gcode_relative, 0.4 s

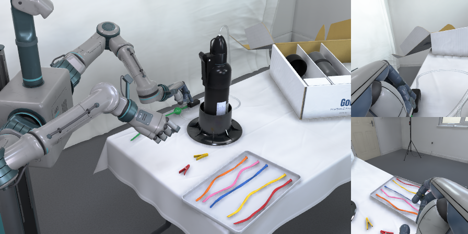R 491 -127 205, 22 58 -79, 94 -35 0, 23, tips 17 19 106, 17 78 106, 6 37 87, -9 32 79, -18 32 70. L 515 366 28, 61 22 -76, -12 -92 -37, 0, tips 21 -45 80, 18 -51 120, 6 -37 87, -8 -32 78, -20 -33 72. Camera 693 -1348 1007, -12 85 -52, 99 14 1

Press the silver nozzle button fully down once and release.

T1 G91 G1 X0.0 Y0.0 Z0.0 A0.0 B0.0 C0.0 S23.6
T2 G91 G1 X0.2 Y-0.5 Z2.0
T2 M100 (index) -0.1 1.3 -0.4
